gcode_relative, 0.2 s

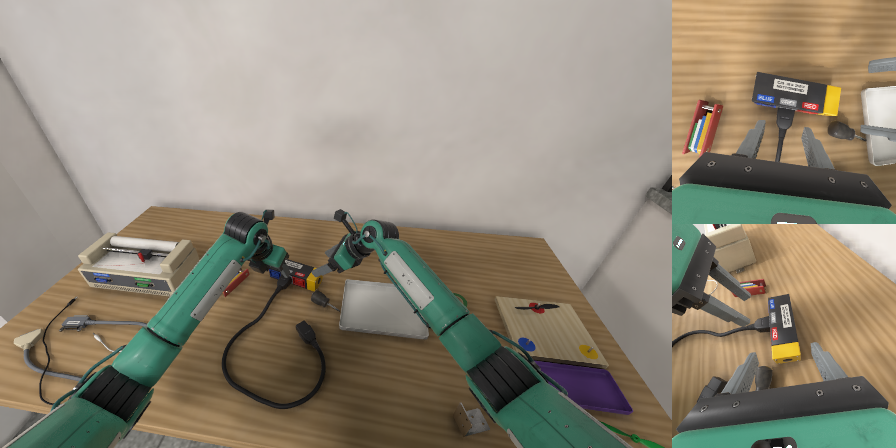R 750 83 904, 23 69 -69, 95 -32 0, 78. L 722 214 895, 36 -12 -92, -32 -95 0, 54. Camera 145 7 1476, 81 5 -58, 7 -100 0

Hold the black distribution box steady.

T1 G91 G1 X0.9 Y4.6 Z-4.1 A-0.3 B0.1 C0.2 S77.7
T2 G91 G1 X2.0 Y-0.1 Z-5.7 A-0.1 B0.6 C0.2 S54.3
